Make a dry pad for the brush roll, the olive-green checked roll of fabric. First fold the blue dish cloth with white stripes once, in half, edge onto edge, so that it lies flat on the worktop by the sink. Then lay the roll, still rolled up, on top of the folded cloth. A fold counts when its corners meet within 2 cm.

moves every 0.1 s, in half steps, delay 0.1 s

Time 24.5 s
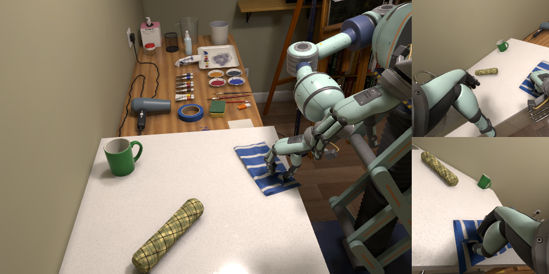C537 R542673436486599502407486533026t515526624i521567625m504567625r488566622e572616509 L560609386501600500600499505096t515512623i521394624m504394625r487393622e655585347

R497474503497498481500
R475476509497496481500
R455486516498496484500
R449496521
R456502519
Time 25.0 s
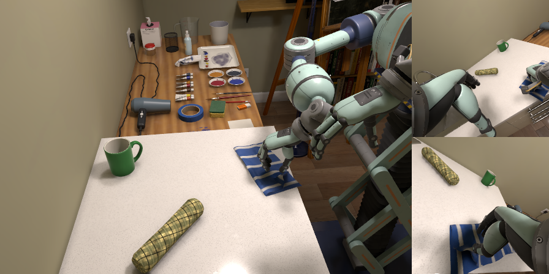C537 R537668438500600500405500530025t515527624i521567625m504567625r488566622e570614513 L560609385501600500600499505096t515512623i521394624m504394625r487393622e655585347

R474502511
R494498504
hold
hold
hold
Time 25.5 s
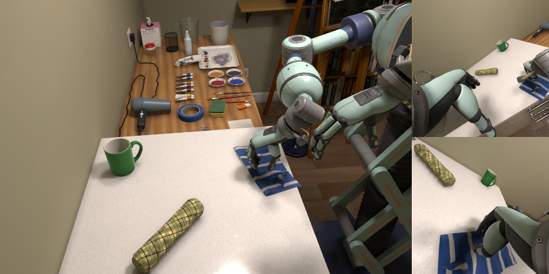C537 R530669440501600500405501530025t515527624i521567625m504567625r488567622e569613515 L560609385501600500600499505096t515512623i521394624m504394625r487393622e655585347

hold
R508506497498506495500t500502500i500497500m500498500r500498500
R509514493494510487500t501508498i500496499m500498499
R509518493494510487500t500501500i500499500m500499500
R508520497497508490500t500503500i500498500m500499500
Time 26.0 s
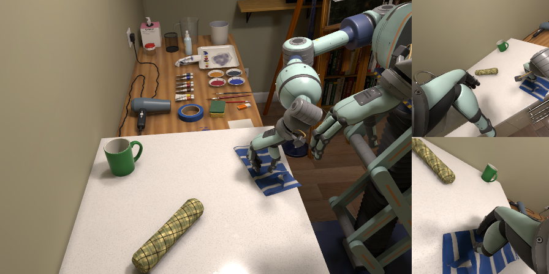C537 R531671439507600497406507535018t516531623i521564625m504565625r488565622e569614514 L560609385501600500600499505096t515512623i521394624m504394625r487393622e655585347

R506520500t501512497i499493498m500496499
R504518501498502499500t500499500i499500500m500500501
R498510499t499495501i500503501m500501501
R492504499500500500500
R488500497
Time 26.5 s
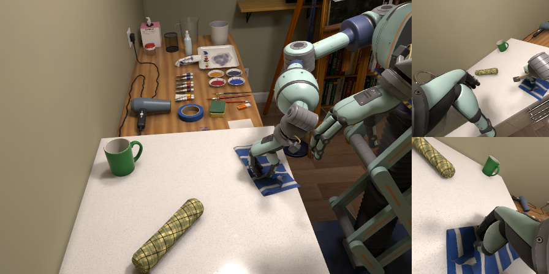C537 R531675438510599496408510538017t515531624i520563625m504563625r488565622e570617513 L560609386501600500600499505096t515512623i521394624m504394625r487393622e655585347

R486500499
R490500498
Ri501503500m500502500
R504500501i501503501
hold
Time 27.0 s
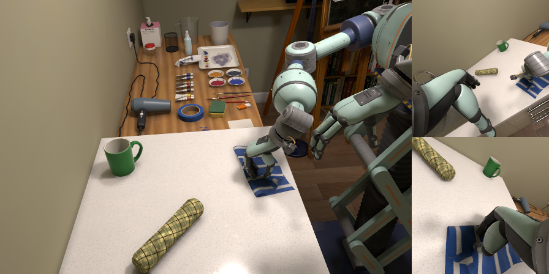C537 R528675438510599496408510537019t515529624i521564625m504564625r488565622e571616511 L560609386501600500600499505096t515512623i521394624m504394625r487393622e655585347

Rm500501501
R502502501499502502500
R498502499500510506500
R496502499500518511500m500500501
R495504496500524515500m500501500
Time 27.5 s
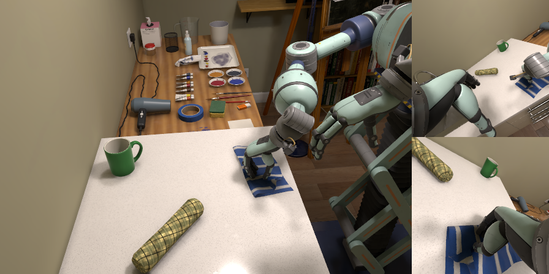C537 R527675438506600495410507542020t515529624i521564625m504564625r488565622e571617510 L560609386501600500600499505096t515512623i521394624m504394625r487393622e655585347

R495504496500524515500t500498500i500505500m500503500r500502500
R501504498499514508500t500497500i500506500m500505500r500503500
R507504498t500498500i499505500r500502500
R509502499t500495500i499507500m500507501r500504500
R509502499t500495501r500503500
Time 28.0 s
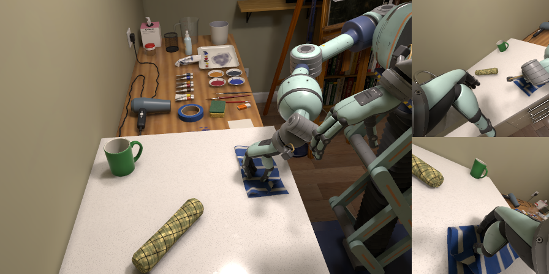C537 R526676436497600495416500554024t515528624i521568625m504567624r488567622e574617505 L560609385501600500600499505096t515512623i521394624m504394625r487393622e655585347

R510502497t501491500i500509500m500509501r500505500
R510502497498500499500t501493501i500505501r500503500
R510502497t501490500i500507500m500510501r500505500
R510502497t500493500
R510504497t500492500i501507500m500511501r500506500
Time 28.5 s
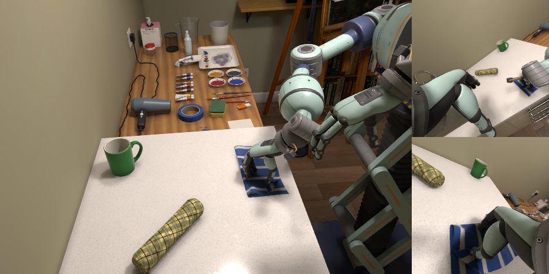C537 R527676435497600494416501554045t516517624i520578625m504576625r488574622e574617505 L560609386501600500600499505096t515512623i521394624m504394625r487393622e655585347

R509504499t500498500i501502500
R509502499499500497500t500498500i500502500m500511501r500506500
R509504499i500501500m499510501e507516492
R509504499t500497500i500503500m499510501r500505500
R509504499498500499500i500501500r500503500
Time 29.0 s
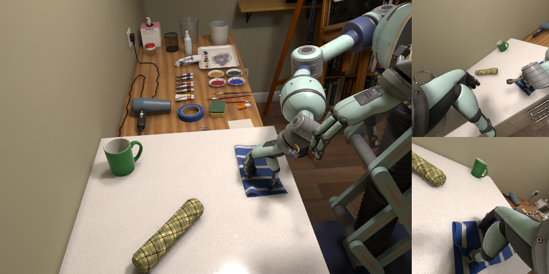C537 R529676434497600494416501554057t515513624i521583625m504586624r488582622e574618504 L560609385501600500600499505096t515512623i521394624m504394625r487393622e655585347

R509504499t500495500i500503500m500509501r500505500
R509504499t500497500i500501500m500506501r500502500
R509504499t500495500i500505500m500508501r500505500
R509504499t500497500i500502500m500504501r500502500
R509504499497500497500t500495500i500505500m500507501r500505500
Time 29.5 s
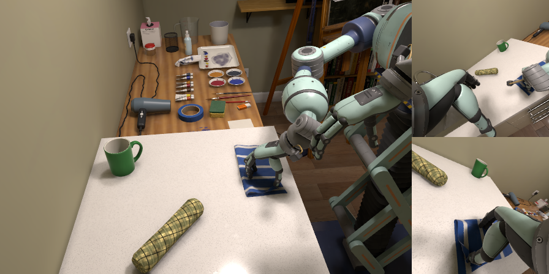C537 R530675433497600494416501554068t515507624i521587625m504593625r488588622e575618504 L560608385501600500600499505096t515512623i521394624m504394625r487393622e655585347

R509504499t499497500i500502500m500504501r500502500
R509504499t500495500i500505500m500506501r500505500
R510506497t500497500i500503500m500503501r500502500
R510506497t500495500i500505500m500506501r500505500
R509504499t500497500i500503500m500503501r500503500
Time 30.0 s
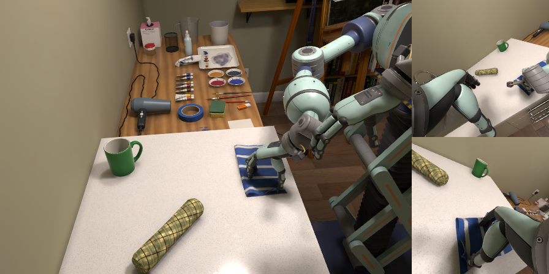C537 R532675433497600493416501554079t515501624i521593625m504598625r488593622e575618503 L560608386501600500600499505096t515512623i521394624m504394625r487393622e655585347

R510504497497500497500t500495500i500505500m500505500r500506499
R507504498496500499500t500497500i500503500m500503500r500503499
R506502500500500504500t500495500i500505500m500505500r500505500
R504500501505500509500t500497500i500502500m500503500r500503500
R502498501506500511500t500495499i500504499m500505500r500505500e512516485
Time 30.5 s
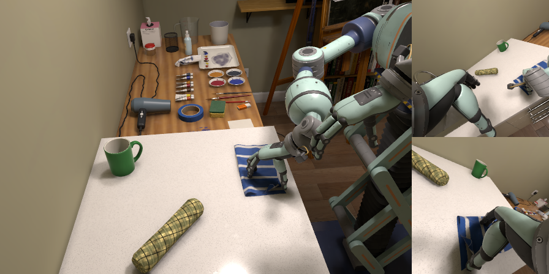C537 R533675432495600494416499554094t515494624i521600625m504604625r487600622e575619503 L560609386501600500600499505096t515512623i521394624m504394625r487393622e655585347

R501496503506500511500i500503499m500502500r500504500e513526484
R503498503504500506500m500499500
Rt500498500m500497500
Ri500501500
hold
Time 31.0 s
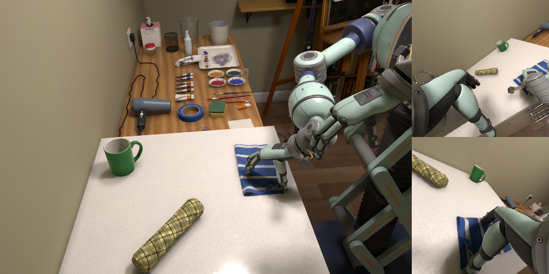C537 R532675432489599498416492553096t515489623i521603625m504605625r487605622e577621501 L560609386501600500600499505096t515512623i521394624m504394625r487393622e655585347

R504496501t500501501i500499501m500498500r500499500
R504482501499500502500t500502501
R504466501497500501500t500503501i500496501r500498500
R504460501497500501500r500496500
R501462503497500501500t500508502i500495501m500497500r500493500
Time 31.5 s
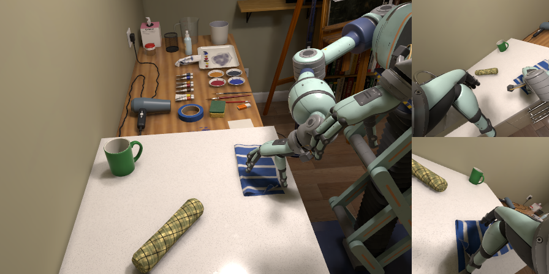C537 R532671432488599496416492553095t515491624i521601626m504603625r487603622e576620502 L560609385501600500600499505096t515512623i521394624m504394625r487393622e655585347

R499474504496500500500t500501500i500499500m500499500r500499500e494480504
R497484503t500503500i500497500m500496500r500498500e497484503
R497492503t500501499i500497499m500495500r500496500e501490498
R497496503499500497500t500503499m500495500e501498496
R495496502t500503500i500497500m500495500r500495500
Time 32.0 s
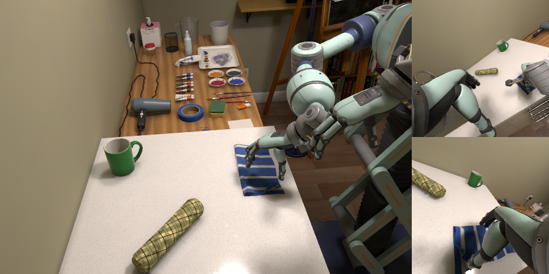C537 R530666433488599494416493554084t515497625i521595626m504598625r488596622e574614504 L560609386501600500600499505096t515512623i521394624m504394625r487393622e655585347

R494498504499502497500t500505500i500495500m500495500r500495500
R497498503t500505500i500495500m500495500r500495500
R497500503498500499500t500504500i500496500m500495500r500495500
R497500503496500499500t500504500i500495500m500495500r500495500
R496500505t500505500i500495500m500495500r500495500
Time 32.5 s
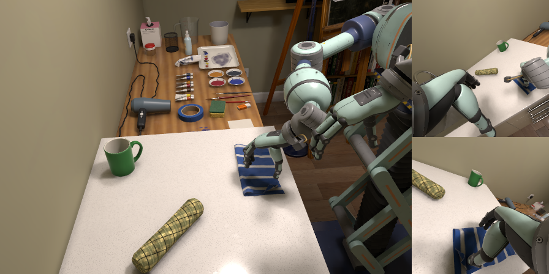C537 R528666433490599493416495554071t515503624i521589625m504590625r488589622e574614504 L560609385501600500600499505096t515512623i521394624m504394625r487393622e655585347

R496502505499500497500i500495500m500495500r500496500
R497502503t500504500i500495500m500495500r500495500
R497500503498500499500t500504500i500495500m500495500r500496500
R497502503t500504500i500495500m500495500r500495500
R494506504498502499500t500504500i500495500m500495500r500496500
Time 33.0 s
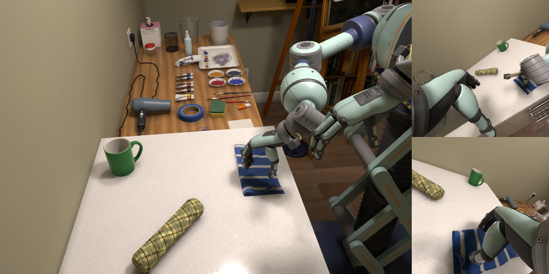C537 R526666434491599491416498555057t515510624i521581625m504582625r488581622e573614505 L560609385501600500600499505096t515512623i521394624m504394625r487393622e655585347

R494508504t500504500i500495500m500495500r500495500
R497508503499500497500t500504500i500496500m500495500r500496500
R497510503t500506500i500495500m500495500r500495500
R497512503i500496500m500495500r500496500
R499512502t500504500i500497500r500497500
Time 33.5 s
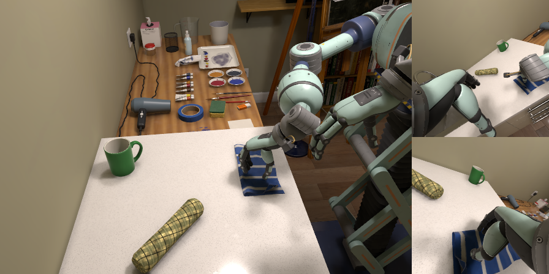C537 R524669434493599490417499555042t515517624i521573625m504574625r488574622e573615505 L560609385501600500600499505096t515512623i521394624m504394625r487393622e655585347

Rt500504500
R504500501t500505499i500497499m500499499
Rt501513497i500492498m500496499
Rt500501500i500501500m499500500
R506500502t500504500i500499500m500499500
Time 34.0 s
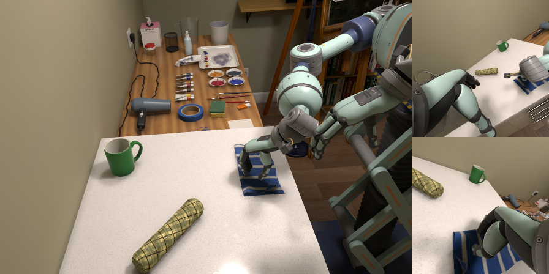C537 R523671434493599490416499555026t516527623i521567624m504569624r488572622e574616505 L560609385501600500600499505096t515512623i521394624m504394625r487393622e655585347

R507508498499502504500t499495501i500504501m500502500
R508518497496504505500m500501501
R508520497
R504516500
R504510501
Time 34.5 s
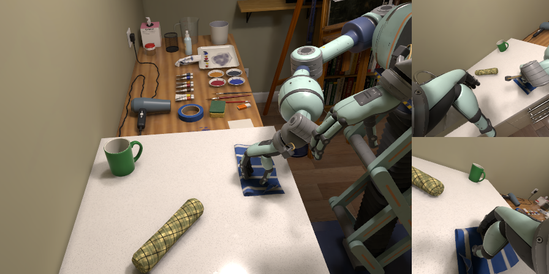C537 R524675433490599489417498556033t515523624i521571625m504571626r488572622e574618504 L560609385501600500600499505096t515512623i521394624m504394625r487393622e655585347

R503508503t500498500i500502500m500502499r500502500
R506504502t500497500i500503500m500504500
R507504498498500499500
R509502499t500495501i500504500m500507501r500504500
R509502499499500497500t500496501i500502500r500502500
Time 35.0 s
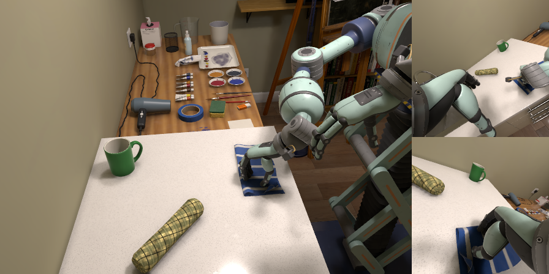C537 R524676433490599488417498556037t515521624i521574625m504573624r488574622e575619504 L560609386501600500600499505096t515512623i521394624m504394625r487393622e655585347

R509502499t500493500i500505500m500509501r500505500
R510502497499500497500t500495500i500501500m500507501r500502500
R510502497t501491500i500504500m499509501r500504500
R507502498499500497500t500496500i500501500r500501500
R507504498t500496500i500505500m499509501r500504500
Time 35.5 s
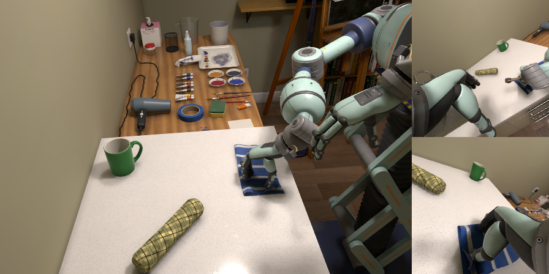C537 R526675432491599488417499556052t515513624i521578625m504580624r488580621e575619503 L560609385501600500600499505096t515512623i521394624m504394625r487393622e655585347

R508504501t499500500i500503500r500502500
R508502501499500497500t500497500i500505500m500510501r500505500
R506504500t500499500i500502500m500507502r500502500
R507504498t500496500i500505500m500509501r500505500
R509504499t500498500i500502500m500506501r500502500
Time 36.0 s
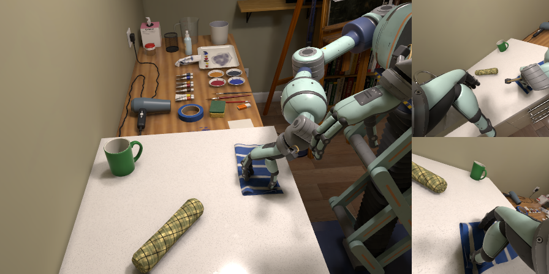C537 R527675431492599488417500556061t515510624i521584625m504588625r488584622e575619503 L560609386501600500600499505096t515512623i521394624m504394625r487393622e655585347

R509504499497500497500t500495500i500505500m500508501r500505500
R507504498498500499500t500498500i500502500m500505501r500502500
R506504500503500503500t500495500i500505500m500506501r500505500e515530489
R507502503506500507500t500497500i500502500m500504501r500502500e518540488
R507502503504502506500t500494500i500505500m500506500r500505500e514524486
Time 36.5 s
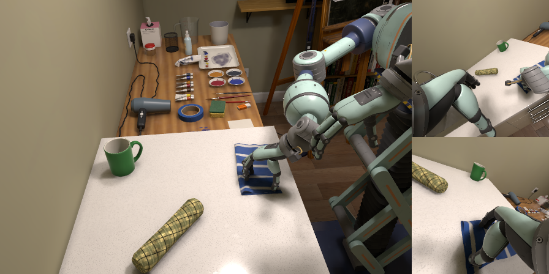C537 R528675430490599489417498556073t515505624i521590625m504595626r488590622e576621502 L560608386501600500600499505096t515512623i521394624m504394625r487393622e655585347

Rt500493500i500505500r500505500e509510493
Rt500493500i500504500m500499499r500504500
Rt500495500m500496500
Rt499500500i500499500m500501500r500499500
R504500501t500510501i500495501m500501500r500497500
Rt500519501i499490501m500498500
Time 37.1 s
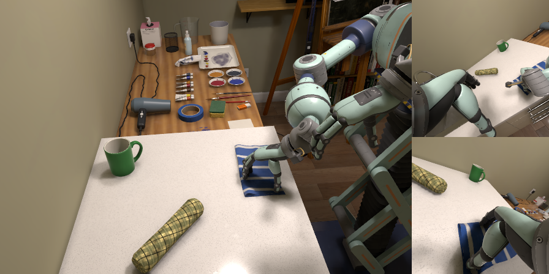C537 R528675431488599490418496557084t515497625i521595625m504597626r487595622e577624502 L560609386501600500600499505096t515512623i521394624m504394625r487393622e655585347

Rt501525500i499488501m500495500
Rt499494499i500505499m500497500r500502500
Rt499484499r500503500
Rt498479498
Rt499486498
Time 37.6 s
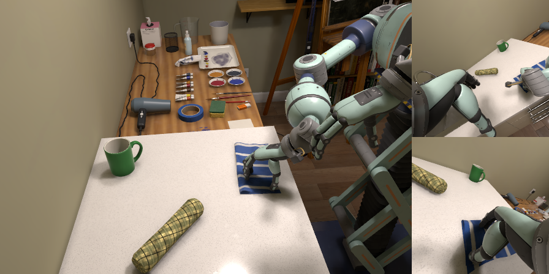C537 R528675431488599490418496557073t516505625i521592626m504594626r487594622e577624502 L560609386501600500600499505096t515512623i521394624m504394625r487393622e655585347

Rt499492498
Rt499496499
Rt499500499
Rt500502500
Rt500503500
Rt500504501
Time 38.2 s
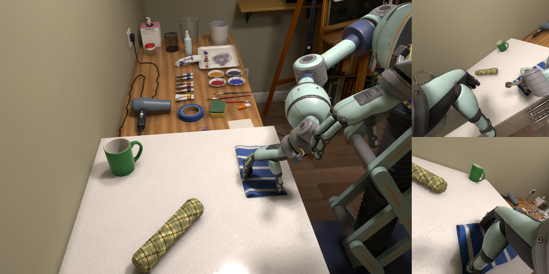C537 R528675431488599490418496557086t515494623i521594625m504594626r487595622e577624501 L560609385501600500600499505096t515512623i521394624m504394625r487393622e655585347

Rt500504501
Rt500504501
Rt500505501
hold
Rt500504501
Rt500504501
hold
hold
Rt500503500
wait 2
